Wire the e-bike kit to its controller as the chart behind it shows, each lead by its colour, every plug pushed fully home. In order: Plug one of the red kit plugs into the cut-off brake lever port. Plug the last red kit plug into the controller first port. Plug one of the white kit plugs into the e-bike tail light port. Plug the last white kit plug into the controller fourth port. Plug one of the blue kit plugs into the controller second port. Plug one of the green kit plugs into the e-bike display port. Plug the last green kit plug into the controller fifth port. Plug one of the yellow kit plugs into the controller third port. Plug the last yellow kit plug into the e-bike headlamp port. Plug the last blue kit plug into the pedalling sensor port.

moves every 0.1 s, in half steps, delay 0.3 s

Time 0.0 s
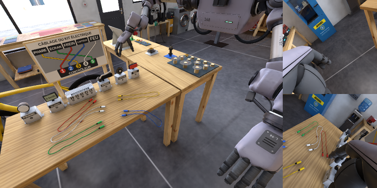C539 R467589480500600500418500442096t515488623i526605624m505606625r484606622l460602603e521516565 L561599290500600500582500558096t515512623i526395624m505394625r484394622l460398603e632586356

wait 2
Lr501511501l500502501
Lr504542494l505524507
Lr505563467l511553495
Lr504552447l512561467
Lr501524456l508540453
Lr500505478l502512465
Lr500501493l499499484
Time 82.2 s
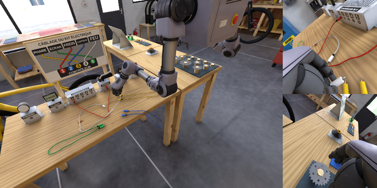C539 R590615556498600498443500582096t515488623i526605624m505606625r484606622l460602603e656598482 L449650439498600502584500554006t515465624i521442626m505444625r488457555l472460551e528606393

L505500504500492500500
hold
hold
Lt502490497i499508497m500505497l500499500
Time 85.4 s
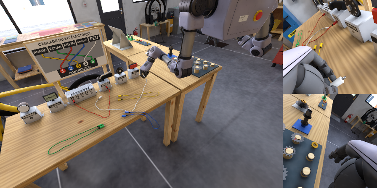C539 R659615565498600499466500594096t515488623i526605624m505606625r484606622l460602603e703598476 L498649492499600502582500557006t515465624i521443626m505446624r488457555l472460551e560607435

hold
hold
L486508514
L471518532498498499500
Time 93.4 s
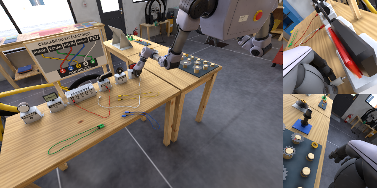C539 R659615565498600499466500594096t515488623i526605624m505606625r484606622l460602603e703598476 L482656510500600501576499564006t515464624i521442626m505443625r488457555l472460551e545602457

hold
L499500502
L499500504
L499500504
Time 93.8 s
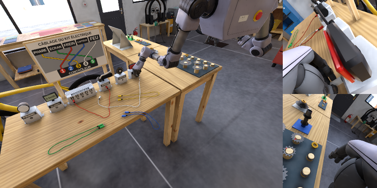C539 R659615565498600499466500594096t515488623i526605624m505606625r484606622l460602603e703598476 L481656511500600500576500565006t515464624i521442626m505443625r488457555l472460551e544602458

L499500504
L499500504
hold
hold
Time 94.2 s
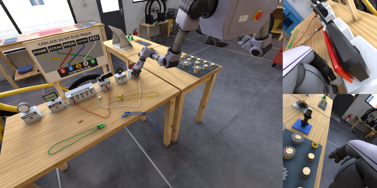C539 R659615565498600499466500594096t515488623i526605624m505606625r484606622l460602603e703598476 L481656512500600500576500565006t515464624i521442626m505443625r488457555l472460551e544601459

L495498507
L495498509502500501500
L495496509
hold
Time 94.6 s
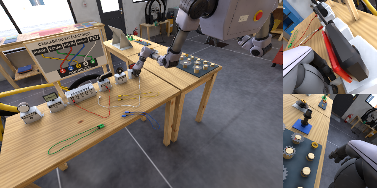C539 R659615565498600499466500594096t515488623i526605624m505606625r484606622l460602603e703598476 L481657512500600500576500565006t515464624i521442626m505443625r488457555l472460551e544601459

hold
L496498505
Lt503486495i499508497m500506497r500500501
L493496508t503480492i499512496m500509496
L489496511t504479492
L490494515504502501500m500510496
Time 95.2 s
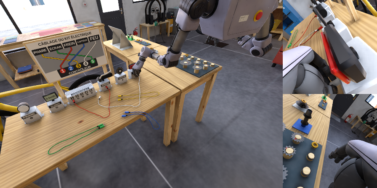C539 R659615565498600499466500594096t515488623i526605624m505606625r484606622l460602603e703598476 L481656512500600500576499565006t514464624i521442626m505443625r488457555l472460551e544601460

L488494519m500510495
L488494521503500503500
L486492525
L486492525
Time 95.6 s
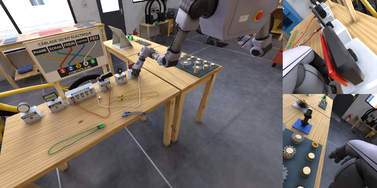C539 R659615564498600499466501594096t515488623i526605624m505606625r484606622l460602603e703598476 L480656513500600501577499564006t513463624i521442626m505442625r488457556l472460551e543601461

hold
L489492524506502502500t506479492
hold
L489492522t505485495i499509497m500509496
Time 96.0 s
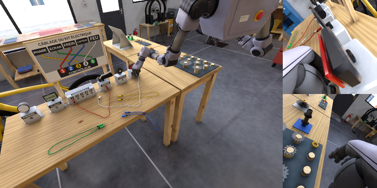C539 R659615564498600499466501594096t515488623i526605624m505606625r484606622l460602603e703598476 L479657513500600500576500565006t511462624i521442626m505441626r488457556l472460551e543600462

L494496510502500501500t502495499i500503499m500503499
L497500501498500499500t500501500i500500499m500501500
L499500502i500499500m500499500
L500502500t500501500i500499500
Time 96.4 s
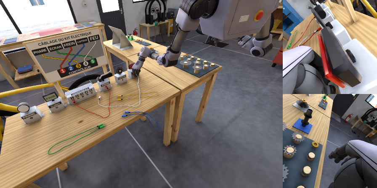C539 R659615564498600499466501594096t515488623i526605624m505606625r484606622l460602603e703598476 L479657513500600500576500565006t511462624i521442626m505441626r488457556l472460551e543600462

L503504499502508501500i500499500m500499499
L508504497504514501500t501502500i500497500m500497500
L508504495504510501500t502506500i501495500m500494500r500501503l500501502
L503502497t503506500i500495500m500496500r500502506l500501504
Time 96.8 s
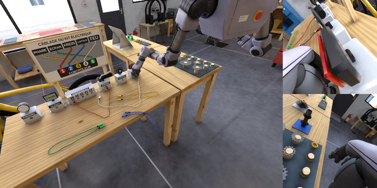C539 R659615565498600499466500594096t515488623i526605624m505606625r484606622l460602603e703598476 L479657513500600500577500564010t510465624i522441626m505439626r488457556l472460551e543600461

Lt503504500i500498499m500499499r500503507l500501504
Lr500502506l500501505
Lt502497500i500503500m500502500r500501505l500501505
L500500500t501495500i500504500m500505500
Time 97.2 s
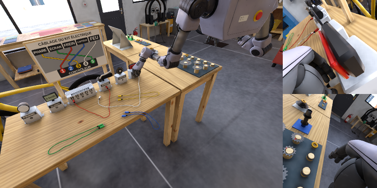C539 R659615565498600499466500594096t515488623i526605624m505606625r484606622l460602603e703598476 L480657513499600502581500559020t513470624i522436626m505434626r488458560l473461554e545602458

hold
Lt500496500i500505500m500505500
Lt500496500i500504500m500505500
Li500502500m500505500
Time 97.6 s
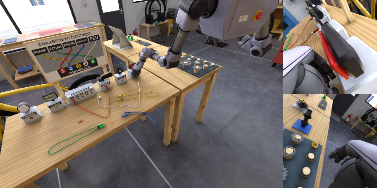C539 R659615565498600499466500594096t515488623i526605624m505606625r484606622l460602603e703598476 L480657513499600502580499559014t515467624i522439625m505438625r489460566l473462559e545602458

Lt500501500i500499500m500505500
Lt501496499i500503499m500502499r500500499
Lt501488496i499507498m500504497r500500497l500500498
Lt502484494i499509497m500505496
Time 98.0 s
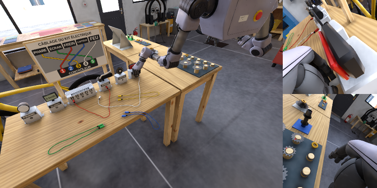C539 R659615565498600499466500594096t515488623i526605624m505606625r484606622l460602603e703598476 L480657513499600502580500559008t515465625i522441626m505443626r489460566l473462559e545602458

Lt501485495i499507498r500500497l500500497
Li499508497m500506497r500500497
Ll500500498
Lt502486495m500507497r500500497l500500498
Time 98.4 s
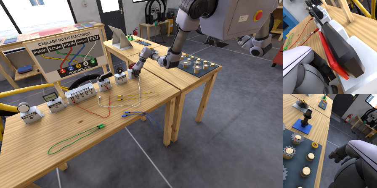C539 R659615565498600499466500594096t515488623i526605624m505606625r484606622l460602603e703598476 L480657513499600502580500559006t515464624i521442625m505443625r489460564l473462558e545602458

hold
L499500502t502482494i499510497m500508497r500499497l500499498
L498496506t503478492i499512496m500510496r500499497l500499498
L495492513502502501500t503477491m500510495l500499498
L492492516504502501500t504475490i499514495m500512494r500499498l500499498
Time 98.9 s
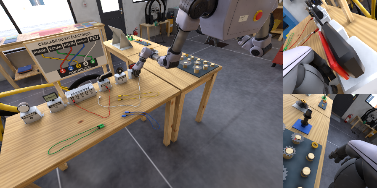C539 R659615565498600499466500594096t515488623i526605624m505606625r484606622l460602603e703598476 L480657513499600502580500559006t515464624i521442625m505444625r489460560l473462555e545602458

L490492520t504473488i499516494m500514493l500499498
L486490525r500499499
L484488530505500504500r500499499l500499499
Lt505473488
